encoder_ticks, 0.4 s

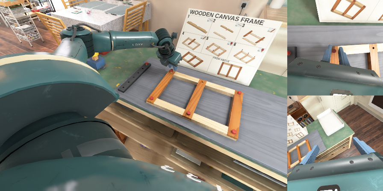R joints 23 102 27 125 -80 82 43, 376 -346 1287, 76 3 -65, -1 -100 -6, 110. L joints 73 66 -81 85 -112 54 30, 584 437 925, 52 5 -85, 9 -100 0, 23. Torso joints 407. Base. Head 51 46. Camera 80 62 1336, 44 54 -72, 77 -64 0
2306,3213,2357,3471,1139,2984,2537,110,2874,2800,1129,3018,773,2667,2391,23,407,0,0,2048,2623,2569

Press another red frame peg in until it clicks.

2306,3213,2357,3471,1139,2984,2537,110,2874,2800,1129,3018,773,2667,2390,0,407,0,0,2048,2623,2569
